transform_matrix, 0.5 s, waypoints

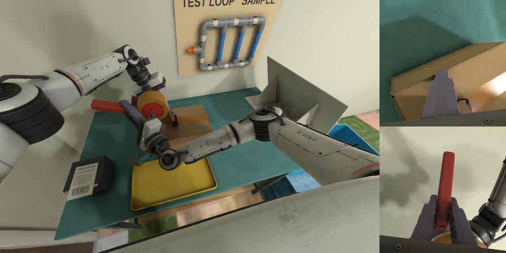R 538 126 1034, 83 51 23, -2 -39 92, 22. L 617 -27 928, -2 -41 -91, -19 -89 40, 0. Base. Head -14 50. Camera 142 -18 1338, 62 -16 -77, -24 -97 0
right matrix: -0.556 -0.018 0.831 0.538 0.770 -0.387 0.507 0.126 0.312 0.922 0.229 1.034; gripper: 0.022
left matrix: 0.981 -0.194 -0.020 0.617 -0.185 -0.894 -0.408 -0.027 0.061 0.404 -0.913 0.928; gripper: 0.000
base: 0.000 0.000 0.000
head: -0.245 0.874

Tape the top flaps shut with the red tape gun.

right matrix: -0.550 -0.011 0.835 0.541 0.788 -0.339 0.514 0.217 0.277 0.941 0.195 1.019; gripper: 0.000
left matrix: 0.981 -0.194 -0.023 0.617 -0.186 -0.896 -0.403 -0.027 0.058 0.400 -0.915 0.919
